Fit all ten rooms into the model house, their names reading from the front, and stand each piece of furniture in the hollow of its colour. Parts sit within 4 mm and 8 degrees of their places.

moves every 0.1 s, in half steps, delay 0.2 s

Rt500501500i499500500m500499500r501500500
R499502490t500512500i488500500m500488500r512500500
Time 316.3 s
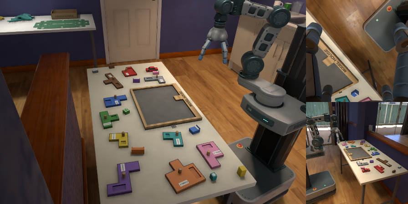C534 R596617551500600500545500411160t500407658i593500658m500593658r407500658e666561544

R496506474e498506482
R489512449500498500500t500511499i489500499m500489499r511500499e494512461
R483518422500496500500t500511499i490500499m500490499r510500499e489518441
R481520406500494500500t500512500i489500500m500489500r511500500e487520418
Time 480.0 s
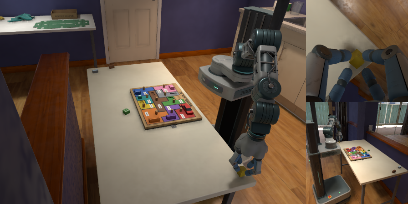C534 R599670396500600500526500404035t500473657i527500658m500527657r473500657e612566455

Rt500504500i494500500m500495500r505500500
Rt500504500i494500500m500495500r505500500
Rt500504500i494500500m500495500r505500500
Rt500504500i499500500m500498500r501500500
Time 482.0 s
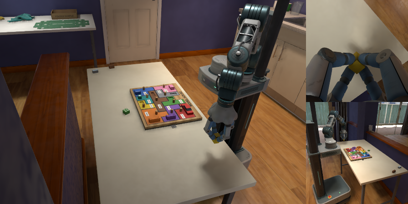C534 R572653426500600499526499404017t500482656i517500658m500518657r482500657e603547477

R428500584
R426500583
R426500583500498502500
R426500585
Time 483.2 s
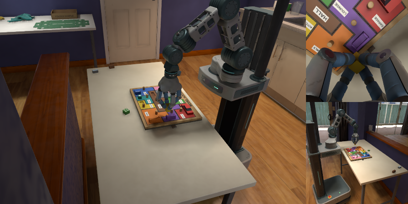C534 R527653478500600500527500404017t500482656i517500658m500518657r482500657e581542497

R426500585
R426500585500498500500
R428504584e445518535
R428514582e441526535
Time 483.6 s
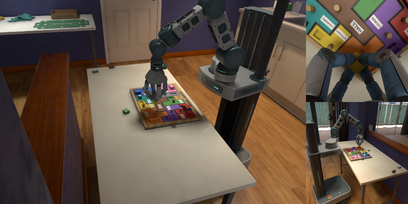C534 R509653498500600500528500404017t500482656i517500658m500518657r482500657e566544506

R435526576
R451542556
R471554531
R491550511502500502500
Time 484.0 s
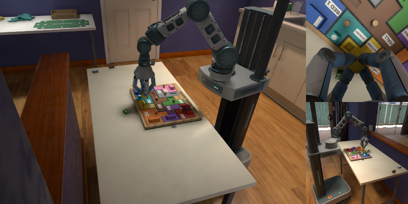C534 R496657513501600500528499404017t500482656i517500658m500517657r482500657e556548512

R498536502
R500518500
hold
R502500500
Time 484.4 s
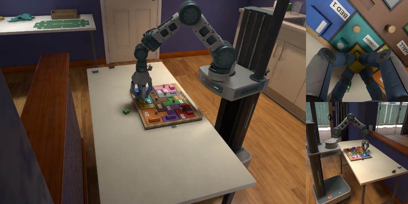C534 R494666515500600500528500404017t500482656i517500658m500518657r482500657e548553514

hold
hold
R502502498498502500500
R504504498
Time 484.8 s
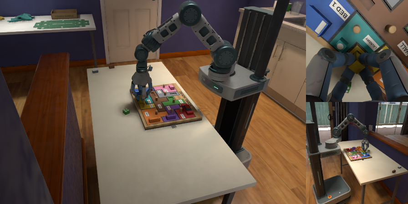C534 R494667515500600500528500404017t500482656i517500658m500518657r482500657e548553514

R502506500500502498500
R500508500t500507497i483500491m500485492
R500510500
R500510500
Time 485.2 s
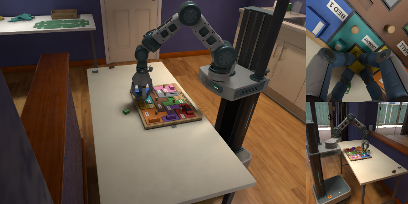C534 R495668515501600500527500404017t500482656i517500658m500517657r482500657e548554514

R500506500
hold
hold
Rt500505498i487500494m500488495r512500495
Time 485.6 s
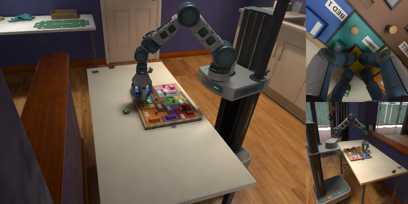C534 R495669515501600500527500404017t500482656i517500658m500517657r482500657e547555514

R500498500t500502499i495500498m500496498r504500498
R500496500t500499500i501500500m500501500r499500500
R500496500t500497500i503500500m500503500r497500500
R500496500t500495500i505500500m500505500r495500500
R500492502t500492500i509500499m500508499r493500499
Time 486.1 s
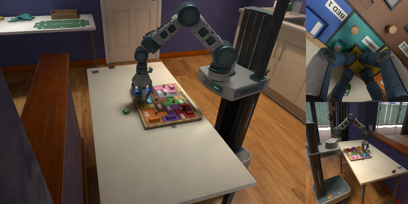C534 R495669515501600500527500404020t500480657i519500658m500519658r480500658e547554514

R500482500t500496501i507500500m500506500r495500500
R498472500t500495501i507500500m500506500r494500500
R491454491500494500500m500504500
R478440480500488500500m500503500
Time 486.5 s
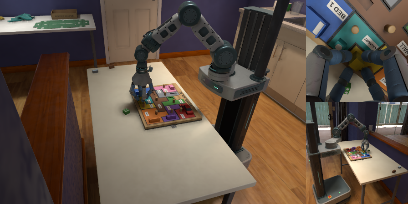C534 R495667515500600500527500404033t500474657i526500658m500526657r474500657e548553514

R459446462500482500500
R443464446500476500500
R431490439500472500500
R432512437500472500500e450544475
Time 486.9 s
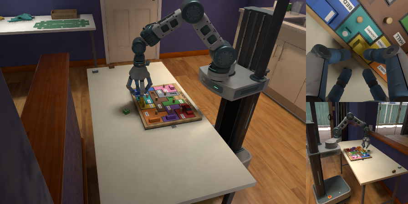C534 R490656511500600500534500406040t500471658i530500658m500529657r471500657e550551512

R445536449500476500500e450552477
R459550464500480502500e459546484
R478548482498488502500e472534493
R491536493
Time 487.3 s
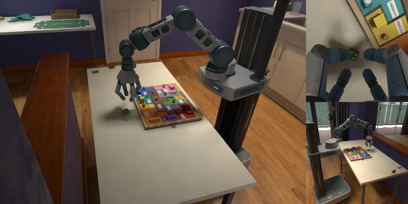C534 R476659497501600501553500415040t500471658i530500658m500530657r470500657e537561506

R498518498
R500506500
hold
hold
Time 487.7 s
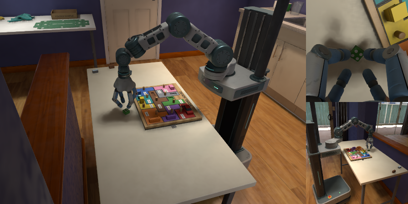C534 R474665496500600500556500417040t500471658i530500658m500530657r470500657e535564506

R500510500
R500522500
R500534502
R500540502
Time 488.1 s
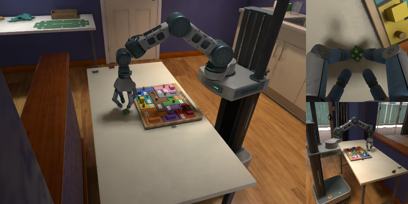C534 R474667496500600500556500417040t500471658i530500658m500530657r470500657e535565506

R500536500
R502526500t500505500i494500499m500495500r505500500
R500514500
R500506500t500506500i494500500m500495500r505500500
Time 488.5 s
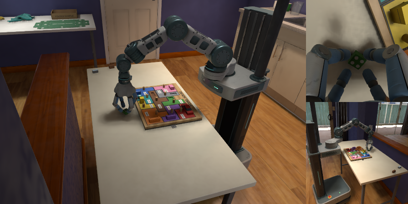C534 R474674496500600500556500417040t500471658i530500658m500529657r471500657e532569506

Rt500506500i495500500m500495500r505500500
Rt500506500i495500500m500495500r505500500
Rt500506500i495500500m500495500r505500500
Rt500503499i497500499m500497499r503500499
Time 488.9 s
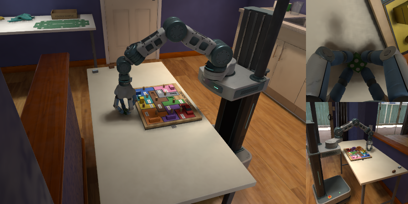C534 R474676496500600500556500417026t500478658i523500658m500524658r477500658e532569506

Rt500506496i491500495m500491495r509500495
Rt500510494i486500492m500485492r514500492
R500498500i485500492m500484492r515500492
R500484500r514500493
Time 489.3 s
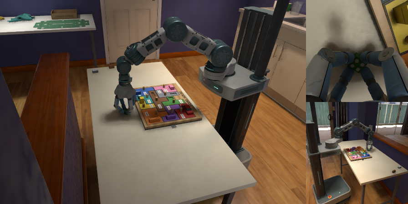C534 R474676496500600500556500417023t500480657i521500657m500522657r479500657e532569506

R502466500
R508440505
R517422510
R544428522500504500500
